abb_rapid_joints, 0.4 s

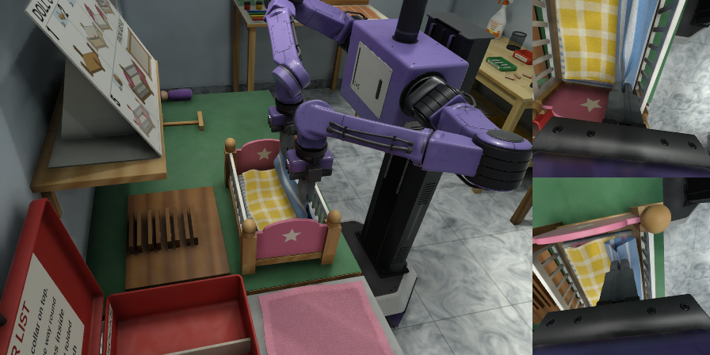R joints 117 0 71 91 -35 -87 20, 396 101 160, -3 0 -100, -100 6 3, 3. L joints 135 72 48 124 71 103 -79, 406 290 160, -3 0 -100, -100 6 3, 3. Torso joints 675. Base. Camera 710 946 793, -23 -74 -63, -97 26 5
T_ROB_R: MoveAbsJ [117.0,-0.3,71.3,90.8,-34.8,-86.7,20.3], vmax, fine, tool0;
T_ROB_R: g_MoveTo 2.6;
T_ROB_L: MoveAbsJ [135.2,71.5,48.0,124.1,70.9,103.0,-78.6], vmax, fine, tool0;
T_ROB_L: g_MoveTo 3.0;
Set_torso [674.9];
Set_base [0.0,0.0,0.0];

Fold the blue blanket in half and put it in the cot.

T_ROB_R: MoveAbsJ [115.5,-0.5,70.6,88.6,-34.8,-87.0,18.4], vmax, fine, tool0;
T_ROB_R: g_MoveTo 4.1;
T_ROB_L: MoveAbsJ [133.2,68.9,48.3,121.4,72.2,101.3,-78.7], vmax, fine, tool0;
T_ROB_L: g_MoveTo 0.0;
